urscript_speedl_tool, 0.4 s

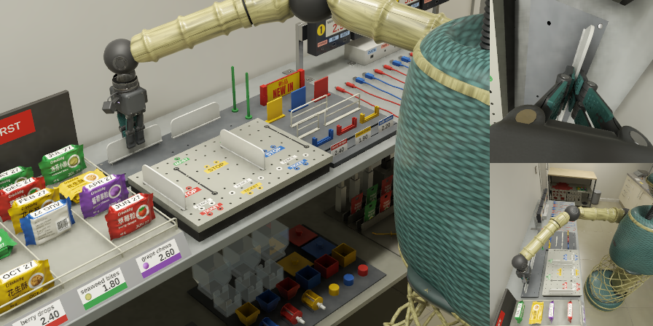R -331 957 1693, 0 100 0, -66 0 75, 3. Camera 975, -2 52 85, 100 4 0

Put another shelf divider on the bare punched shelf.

speedl(in_tool([-0.003, -0.113, -0.121, 0.01, 0.01, -0.70]), a=5)
rq_move(255)
